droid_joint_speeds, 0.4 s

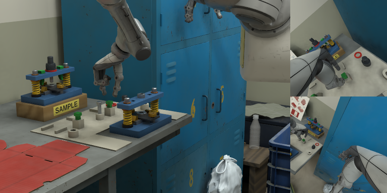R joints -30 74 70 131 -89 103 -141, 288 -456 312, -10 12 -99, 94 -31 -14, 104, tips 9 -10 133, 25 112 135, 7 113 135, -11 113 131. L joints 106 12 -115 102 48 -51 117, 566 -190 83, -1 0 -100, -94 35 1, 15, tips 15 -28 134, 16 -73 135, 7 -47 81, -11 -43 71. Torso joints 706. Camera 89 1317 466, 22 -94 -25, -97 -23 -1

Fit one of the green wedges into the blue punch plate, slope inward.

[0.00, 0.00, 0.00, 0.00, 0.00, 0.00, 0.00, 0.00, 0.000, 0.000, 0.000, 0.000, 0.000, 0.000, 0.000, 0.000, 0.000, 0.000, 0.000, 0.000, -0.04, -0.03, -0.02, -0.03, -0.04, -0.01, 0.01, 0.85, 0.000, 0.000, 0.000, 0.000, 0.000, 0.000, 0.000, 0.000, 0.000, 0.000, 0.000, 0.000, 0.001]
